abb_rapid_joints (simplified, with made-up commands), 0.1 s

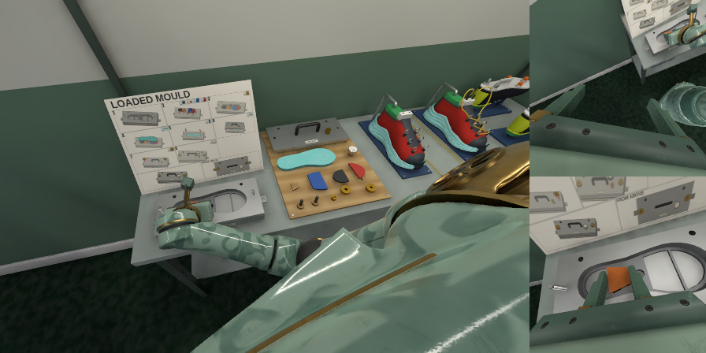R joints 19 -3 -42 92 -1 -103 -84, 489 -74 38, 64 -29 -71, -41 -91 1, 37. L joints 37 105 -8 137 -98 78 -36, 365 324 399, 53 -20 -83, -77 -53 -36, 110. Torso joints 390. Base. Head -37 52. Camera 109 -45 590, 49 -37 -79, -60 -80 0
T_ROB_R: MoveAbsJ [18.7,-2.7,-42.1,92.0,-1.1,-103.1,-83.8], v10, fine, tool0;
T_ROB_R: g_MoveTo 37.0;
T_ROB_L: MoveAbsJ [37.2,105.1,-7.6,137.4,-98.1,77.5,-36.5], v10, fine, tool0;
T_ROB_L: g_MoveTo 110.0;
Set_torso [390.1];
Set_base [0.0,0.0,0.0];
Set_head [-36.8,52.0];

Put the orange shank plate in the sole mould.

T_ROB_R: MoveAbsJ [18.8,-2.3,-42.5,90.9,-1.5,-101.9,-83.2], v50, fine, tool0;
T_ROB_R: g_MoveTo 27.0;
T_ROB_L: MoveAbsJ [37.3,105.2,-7.7,137.4,-98.0,77.5,-36.5], v10, fine, tool0;
Set_base [0.1,0.0,0.0];
